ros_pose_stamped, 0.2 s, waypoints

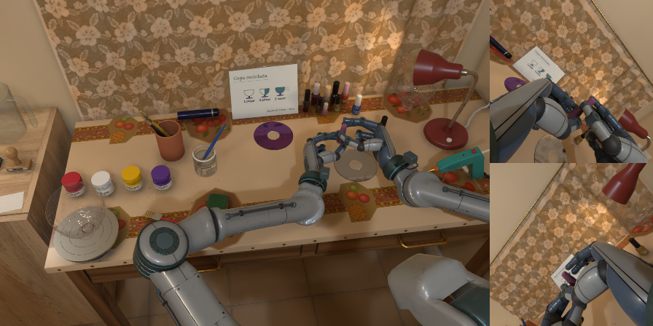R 619 -33 941, 40 91 1, 91 -40 7, 28, tips 15 26 121, 24 69 123, 7 69 123, -9 31 78, -18 32 70. L 620 -23 906, 53 -85 -2, -85 -53 -5, 12, tips 16 -34 122, 24 -60 122, 6 -62 123, -8 -29 64, -17 -31 57. Camera -84 227 1654, 65 -1 -76, -4 -100 -2
right_pose: {position: {x: 0.6195, y: -0.0333, z: 0.9411}, orientation: {x: -0.576, y: -0.404, z: -0.609, w: 0.368}}
right_gripper: {position: 0.0278}
right_thumb: {thumb_x: 0.0151, thumb_y: 0.0261, thumb_z: 0.1215}
right_index: {index_x: 0.0241, index_y: 0.0686, index_z: 0.1227}
right_middle: {middle_x: 0.0066, middle_y: 0.0692, middle_z: 0.1226}
right_ring: {ring_x: -0.0090, ring_y: 0.0315, ring_z: 0.0782}
right_little: {little_x: -0.0182, little_y: 0.0324, little_z: 0.0698}
left_pose: {position: {x: 0.6199, y: -0.0228, z: 0.9063}, orientation: {x: 0.616, y: -0.363, z: 0.620, w: 0.323}}
left_gripper: {position: 0.0120}
left_thumb: {thumb_x: 0.0157, thumb_y: -0.0336, thumb_z: 0.1219}
left_index: {index_x: 0.0236, index_y: -0.0596, index_z: 0.1222}
left_middle: {middle_x: 0.0058, middle_y: -0.0616, middle_z: 0.1230}
left_ring: {ring_x: -0.0076, ring_y: -0.0288, ring_z: 0.0642}
left_little: {little_x: -0.0167, little_y: -0.0309, little_z: 0.0565}

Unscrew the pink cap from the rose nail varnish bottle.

right_pose: {position: {x: 0.6201, y: -0.0324, z: 0.9409}, orientation: {x: -0.608, y: -0.353, z: -0.636, w: 0.318}}
right_gripper: {position: 0.0283}
right_thumb: {thumb_x: 0.0158, thumb_y: 0.0261, thumb_z: 0.1214}
right_index: {index_x: 0.0241, index_y: 0.0690, index_z: 0.1227}
right_middle: {middle_x: 0.0066, middle_y: 0.0699, middle_z: 0.1226}
right_ring: {ring_x: -0.0091, ring_y: 0.0313, ring_z: 0.0776}
right_little: {little_x: -0.0178, little_y: 0.0327, little_z: 0.0705}
left_pose: {position: {x: 0.6199, y: -0.0227, z: 0.9063}, orientation: {x: 0.617, y: -0.362, z: 0.620, w: 0.323}}
left_gripper: {position: 0.0000}
left_thumb: {thumb_x: 0.0177, thumb_y: -0.0472, thumb_z: 0.1171}
left_index: {index_x: 0.0222, index_y: -0.0531, index_z: 0.1205}
left_middle: {middle_x: 0.0054, middle_y: -0.0541, middle_z: 0.1196}
left_ring: {ring_x: -0.0081, ring_y: -0.0288, ring_z: 0.0633}
left_little: {little_x: -0.0160, little_y: -0.0310, little_z: 0.0578}
